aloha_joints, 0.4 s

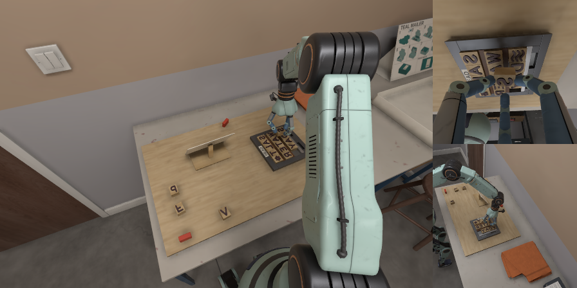R joints 29 44 79 -5 64 97, 440 -298 93, -27 -1 -96, -53 -83 16, 35, tips 0 -28 146, 23 14 147, -19 11 144. Torso joints 287. Base. Camera 41 180 711, 56 -25 -79, -40 -92 0
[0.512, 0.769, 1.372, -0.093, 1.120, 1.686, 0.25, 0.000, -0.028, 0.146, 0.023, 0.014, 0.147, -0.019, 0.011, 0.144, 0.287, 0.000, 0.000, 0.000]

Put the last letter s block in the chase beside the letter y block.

[0.627, 0.685, 1.607, -0.144, 0.952, 1.562, 0.14, 0.000, -0.022, 0.145, 0.018, 0.007, 0.144, -0.019, 0.011, 0.144, 0.287, 0.000, 0.000, 0.000]
